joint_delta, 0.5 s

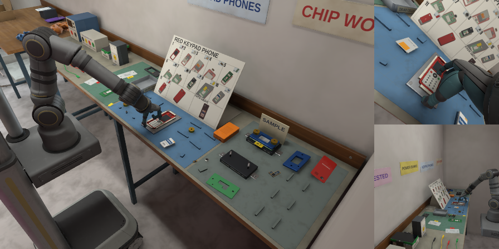R joints 27 6 -22 124 51 39 -85, 374 -216 29, -3 6 -100, 100 0 -3, 44, tips 13 0 103, 13 78 104, 5 37 62. Torso joints 474. Base. Camera -122 -919 704, 55 55 -63, 71 -70 1

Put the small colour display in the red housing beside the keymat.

R428442557547483428633481t500516490i501486491m501500500
